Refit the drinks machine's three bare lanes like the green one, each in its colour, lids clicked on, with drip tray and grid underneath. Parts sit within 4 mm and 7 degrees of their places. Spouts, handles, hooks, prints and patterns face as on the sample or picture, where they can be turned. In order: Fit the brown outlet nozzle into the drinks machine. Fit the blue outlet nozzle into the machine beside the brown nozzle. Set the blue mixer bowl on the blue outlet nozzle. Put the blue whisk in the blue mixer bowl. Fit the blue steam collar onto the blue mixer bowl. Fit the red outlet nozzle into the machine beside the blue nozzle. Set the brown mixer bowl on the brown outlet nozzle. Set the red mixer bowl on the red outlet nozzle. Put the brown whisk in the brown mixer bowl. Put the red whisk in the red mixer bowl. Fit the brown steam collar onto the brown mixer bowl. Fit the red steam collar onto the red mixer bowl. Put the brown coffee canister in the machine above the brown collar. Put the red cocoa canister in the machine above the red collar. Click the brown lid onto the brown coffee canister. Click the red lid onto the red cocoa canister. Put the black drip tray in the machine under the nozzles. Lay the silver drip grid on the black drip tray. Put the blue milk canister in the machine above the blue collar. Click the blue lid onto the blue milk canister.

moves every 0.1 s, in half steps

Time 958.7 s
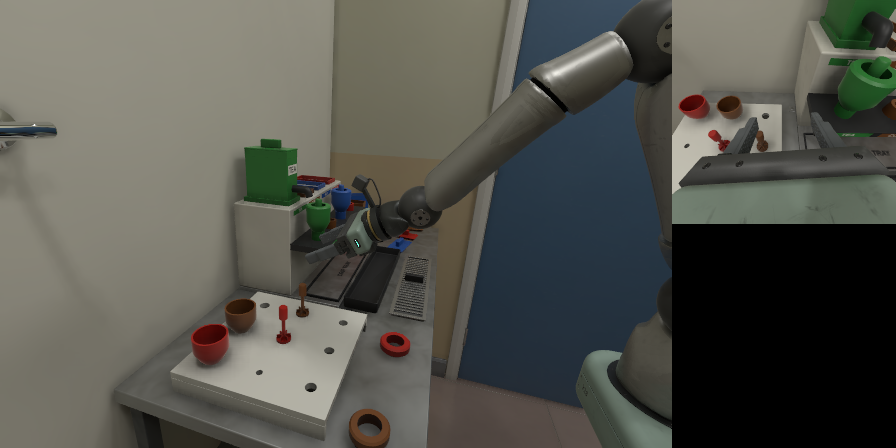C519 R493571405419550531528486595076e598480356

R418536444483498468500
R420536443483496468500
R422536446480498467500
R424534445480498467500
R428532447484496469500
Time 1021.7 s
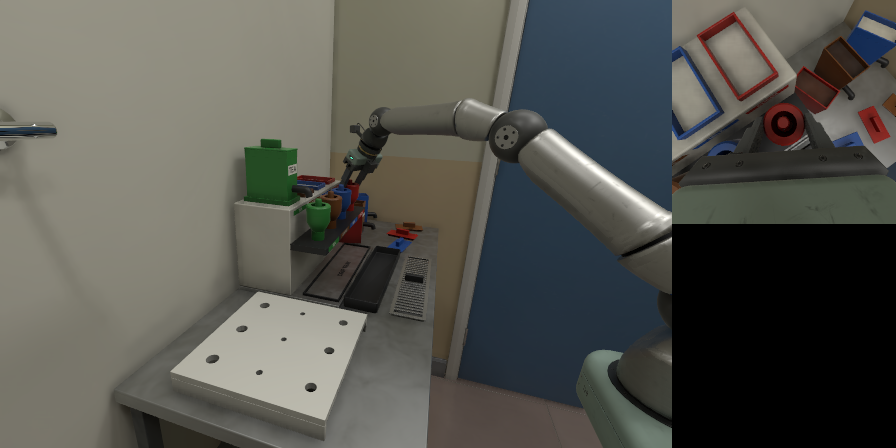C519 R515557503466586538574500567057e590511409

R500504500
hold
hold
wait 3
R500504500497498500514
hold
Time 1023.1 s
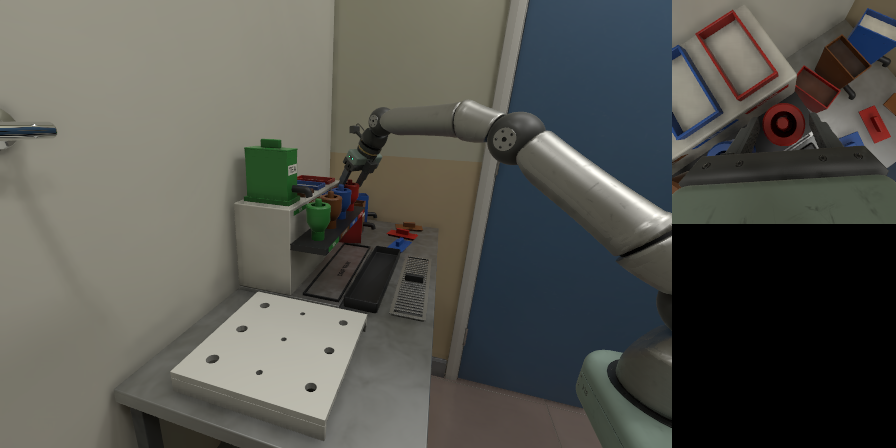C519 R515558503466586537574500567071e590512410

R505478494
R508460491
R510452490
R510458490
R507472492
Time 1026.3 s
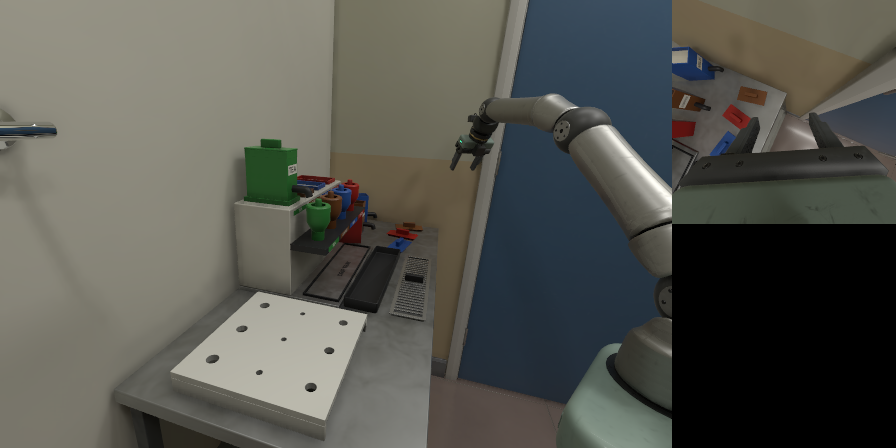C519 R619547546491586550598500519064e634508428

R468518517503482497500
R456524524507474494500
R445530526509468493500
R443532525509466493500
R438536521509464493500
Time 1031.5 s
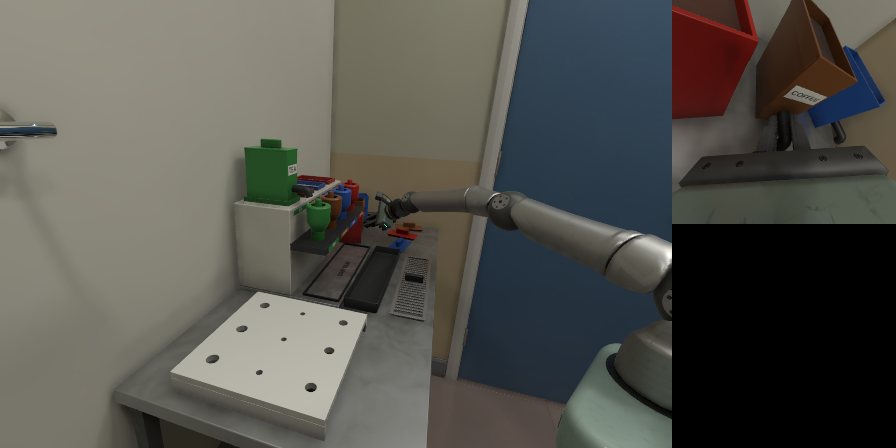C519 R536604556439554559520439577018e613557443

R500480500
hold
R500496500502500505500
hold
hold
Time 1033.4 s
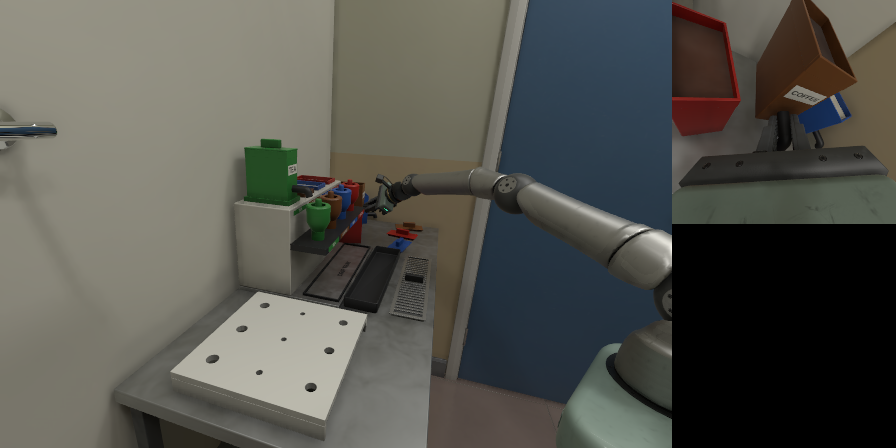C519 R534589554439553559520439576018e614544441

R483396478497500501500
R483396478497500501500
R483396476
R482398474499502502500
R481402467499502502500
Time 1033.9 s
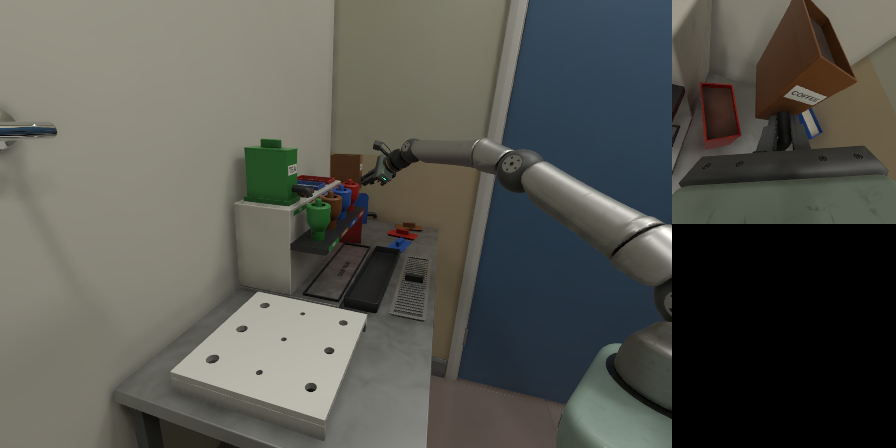C519 R530561548440555557520441578018e610530435

R476406456499502502500
R472414444501502503500
R466424433503502503500
R465440424506504502500
R463454417506506502500
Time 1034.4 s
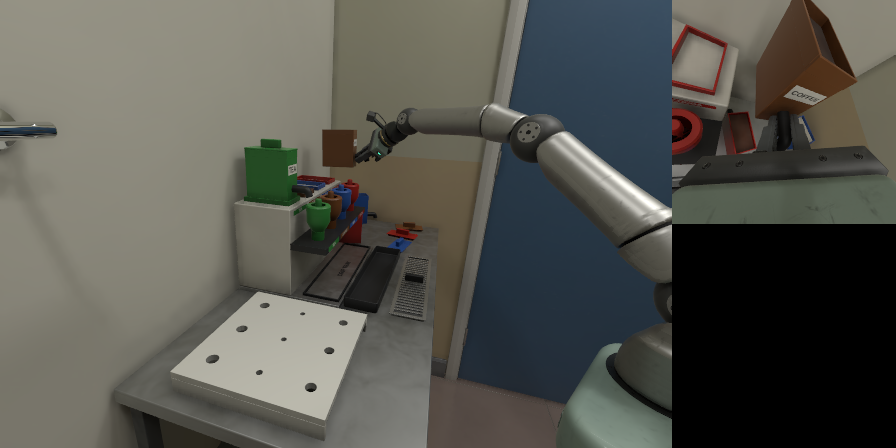C519 R522537531442555560523440577018e609510422

R460470410506506502500
R459482407507504503500
R459494405510504502500
R462500404510506502500
R460502403507506503500
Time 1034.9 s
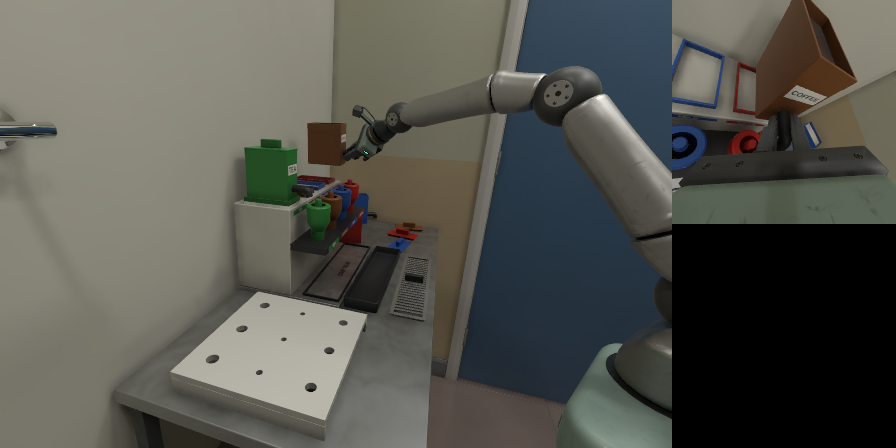C519 R511534505445550567527435571018e603492399

R461502406507506503500
R462504408508506501500
R461504408507504503500
R458510409504500506500
R455520410501496509500
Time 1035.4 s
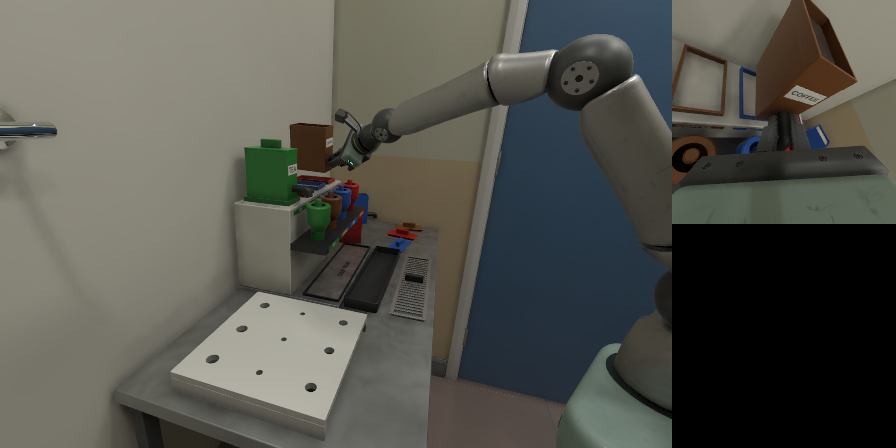C519 R500536479447545572532432566018e591487373

R454530418496492509500
R455536429492488510500
R467530451492488510500
R479520471495492509500
R491508486496496505500
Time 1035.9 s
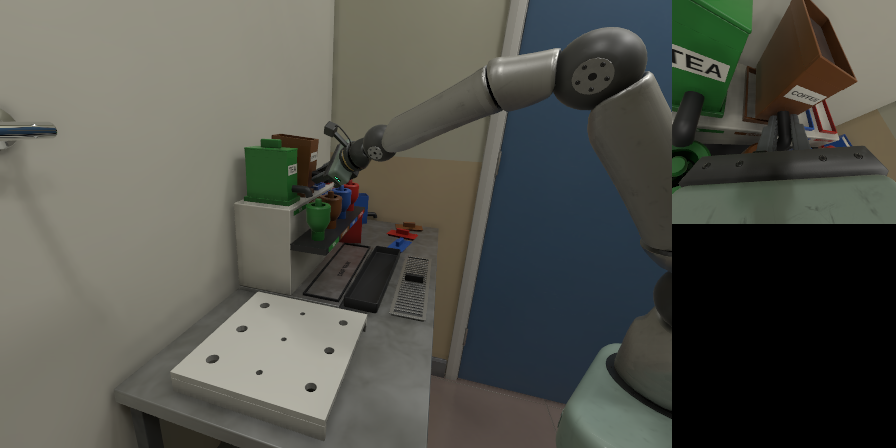C519 R490544463437544564530438572018e589488367

hold
hold
hold
hold
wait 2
R497498501502502505500
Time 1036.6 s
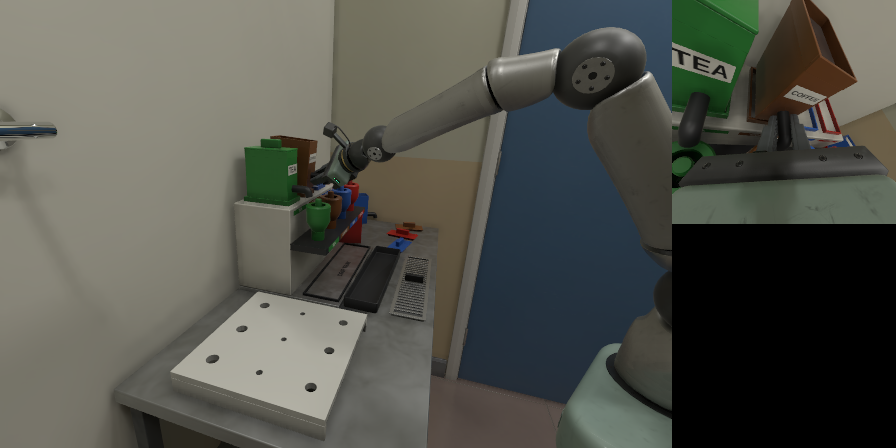C519 R489545462437545563530439573018e589487368

R494500500
R492502499
R495500502500502504500
R497506501
R497512497
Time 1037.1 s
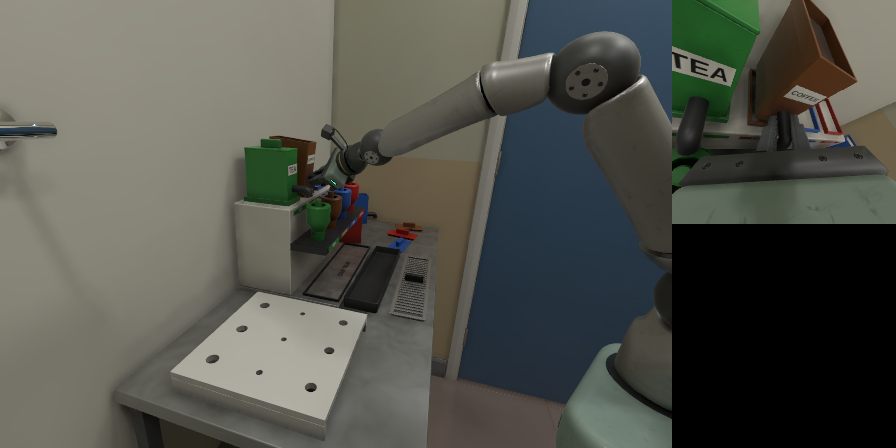C519 R488546462437543565532439572018e586489366

R500514500
R500512500
R500506500501500498500
R500502500500500496500
R498500499498500493500
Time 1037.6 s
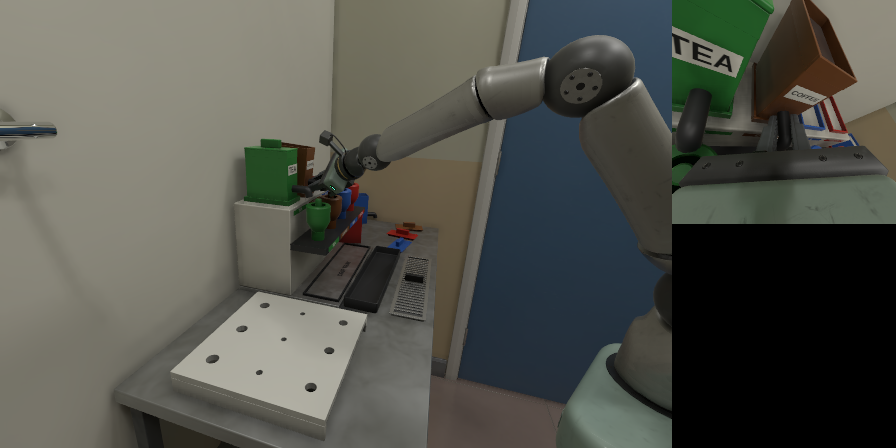C519 R488549462438545564531439573018e585490366

R497500501497500492500
R499500502498500493500
R499500502500500496500
R500500500499500497500
hold
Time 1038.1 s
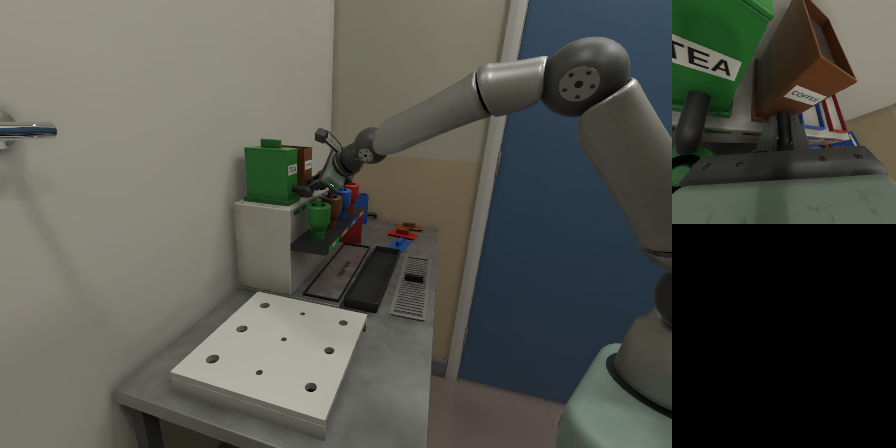C519 R487549463442551563527438574018e586490369

hold
hold
hold
R500502500501500498514
hold
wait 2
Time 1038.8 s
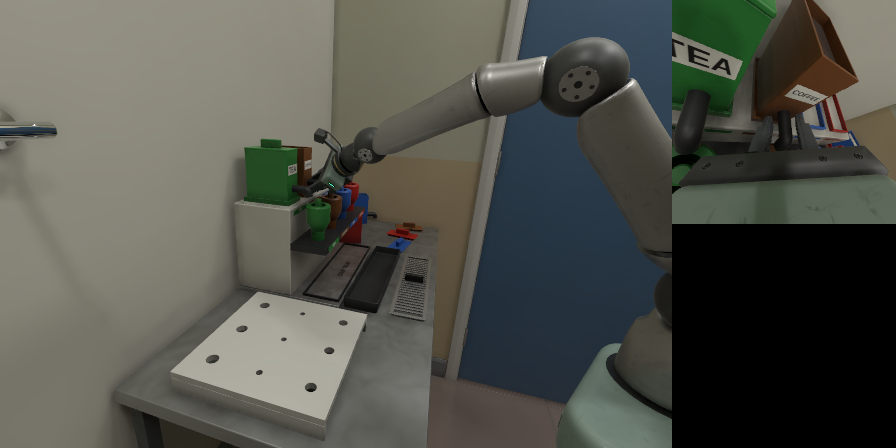C519 R487549463442551563526438574032e586490369

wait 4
R500502500
hold
hold
hold
R507494492
R518486481
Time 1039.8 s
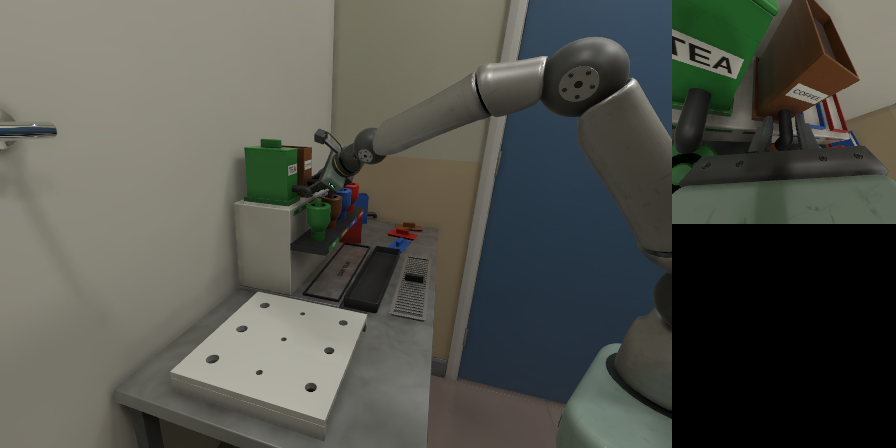C519 R488549463442551563526438574032e587489369

R533474470497500501500
R549470467494500500468
R571476482484500498500
R585488503475500499500e595460543
R592496523470500499500e588472549
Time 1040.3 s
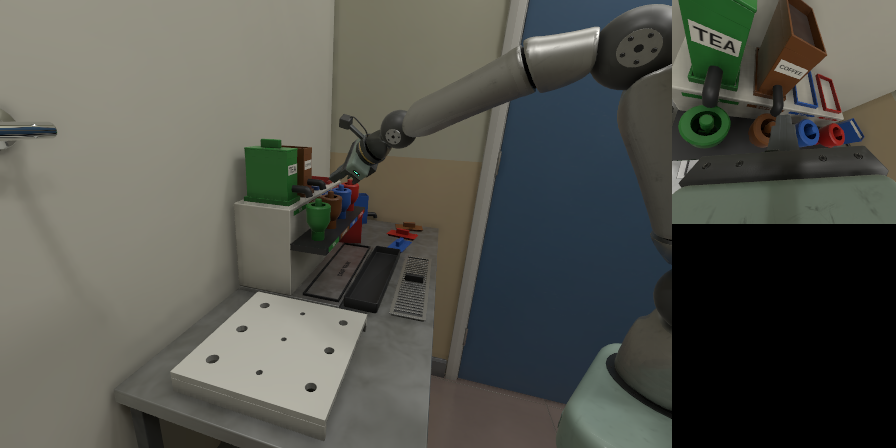C519 R501543457442556559526445579000e604480369

R587506531473502498500e570484546
R579520552480506497500
R568532567489510496500
R561542575491514495500
R555544579493514495500
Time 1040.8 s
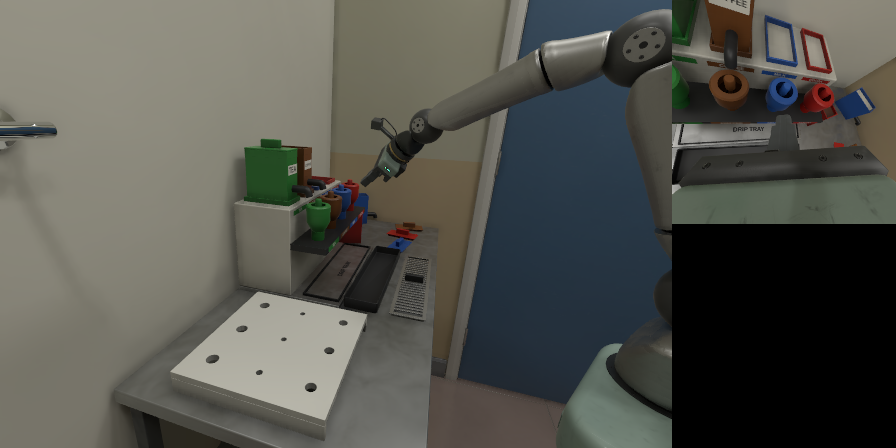C519 R524549472448569551531460586000e614479380

R550548581493512497500
R542552580492510499500
R532556579489506502500
R524562578486502503500
R519566578483500504500
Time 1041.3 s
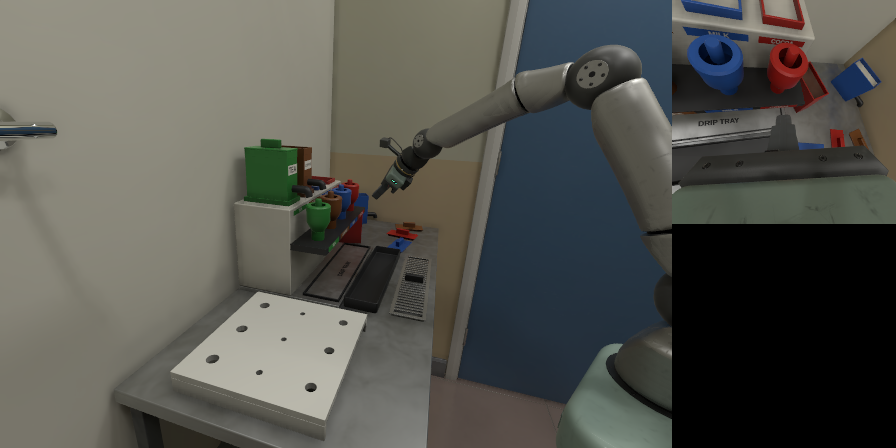C519 R534562492452573549537467587000e614487399

R510566575483498506500
R505568575483498506500
R505568575483496506500
R505568575482496508500
R508566574482498508500
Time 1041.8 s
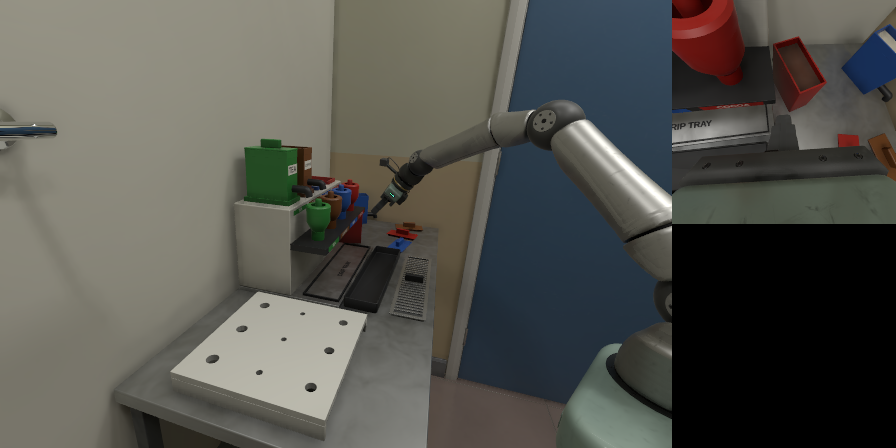C519 R537583515447578533536486592000e615508424

R506562569483498506500
R504556562485496505500
R504542546490498505500
R502524529494500504500
R499508513
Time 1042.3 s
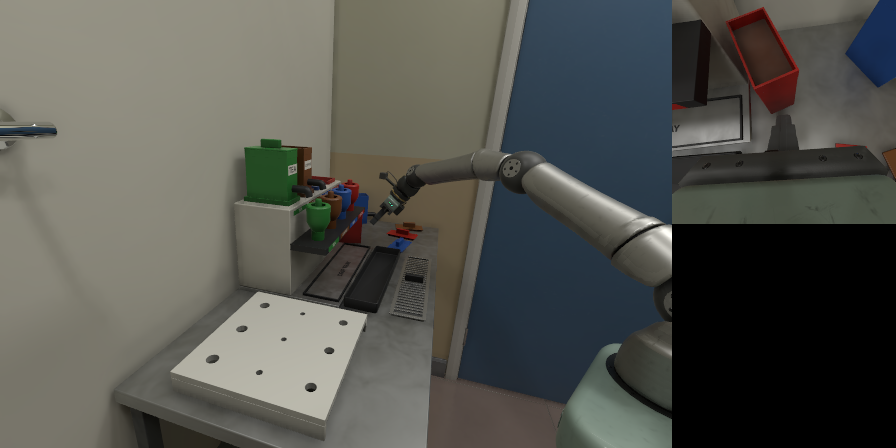C519 R538596529442579522535500594000e613533437

R500504506500500500500
hold
hold
hold
hold
hold
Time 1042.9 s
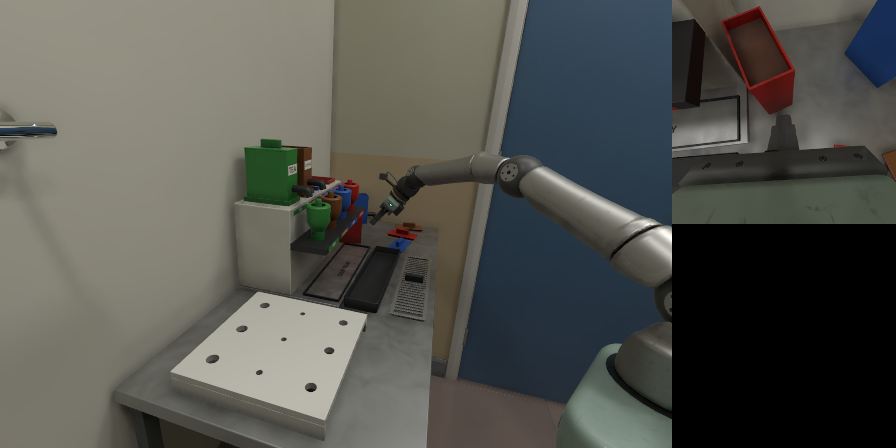C519 R538596530442579522535500594000e613535437

R493512502
R488528504
R481546505
R475552503
R468538494
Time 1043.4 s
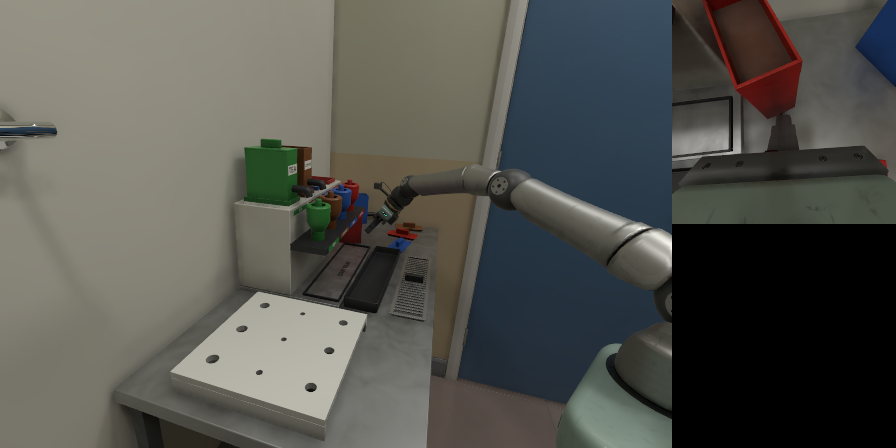C519 R534605530442579521535500594000e609543439

R469516486
R474502479
R478500479
R486500486
hold
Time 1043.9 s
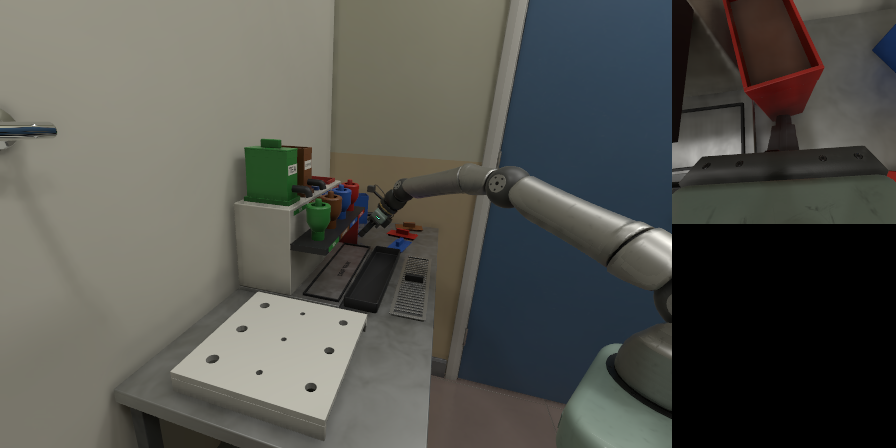C519 R528607526442579522535500594000e606541437

hold
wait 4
R505490498
R510476495
R517456494499498502500
R521446495499498504500
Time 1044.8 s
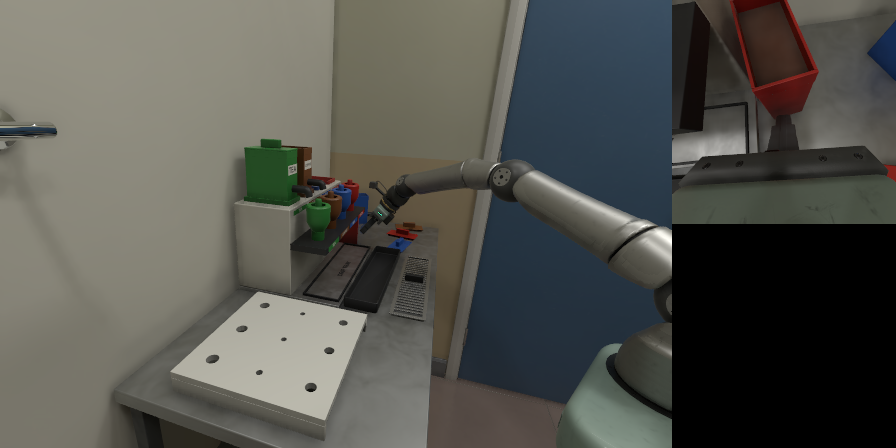C519 R530602525442579521534500594000e609536436

R517448500498494512500
R510458506499488519500
R506466511499486525500
R504470512499486530540
R506480513503486531540
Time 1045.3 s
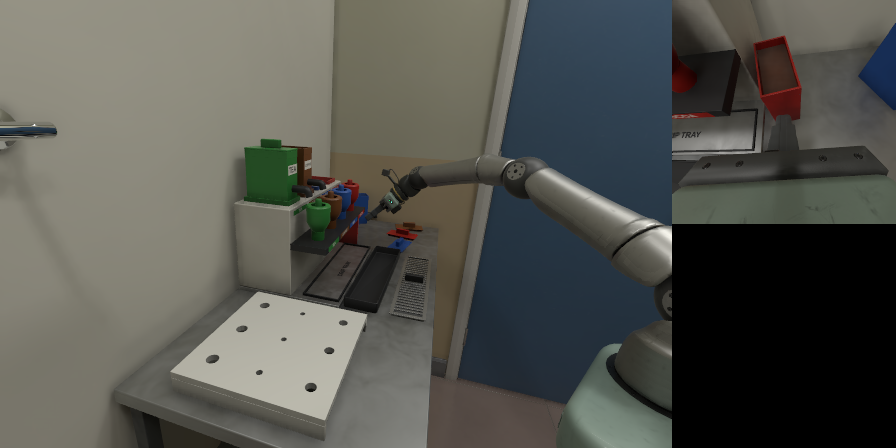C519 R533591526429568515526506596000e618537440

R505484510507488533540
R502486507509490533540
R496490505511492532534
R486484503512494530500
R479480498511494526500
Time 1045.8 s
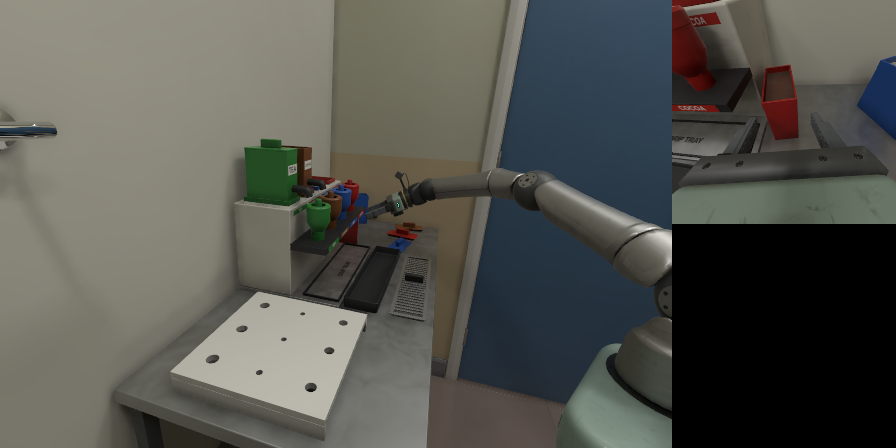C519 R532586529409540511514503599076e628545444

R480486497508496518500
R488490498505498510500
R494496500502498505500
hold
R498500499
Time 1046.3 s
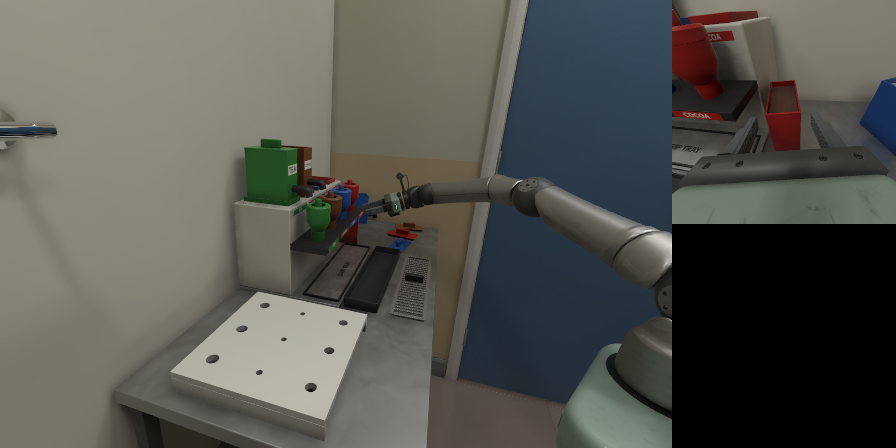C519 R529584528406531510511500599076e628549445

hold
hold
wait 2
R491506501500502500500
R480514501
R469522503500502500500
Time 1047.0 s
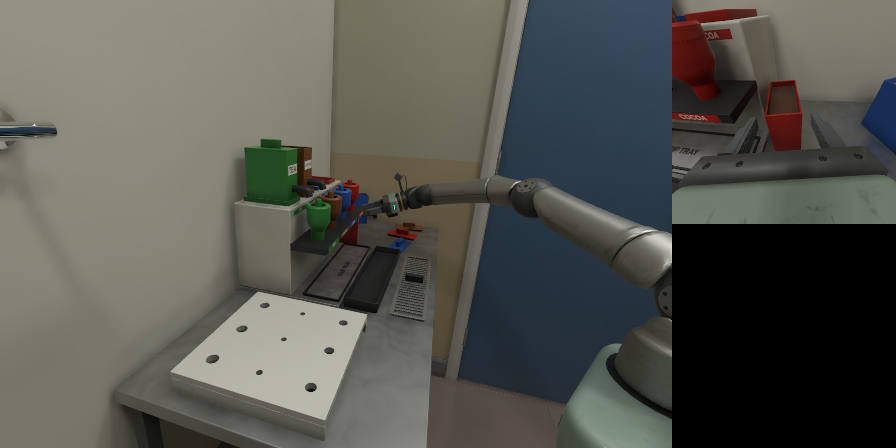C519 R527585528406531511512500599076e627550445

R464524503500504500500
R467520502
R476514501
R487508501
R496502500
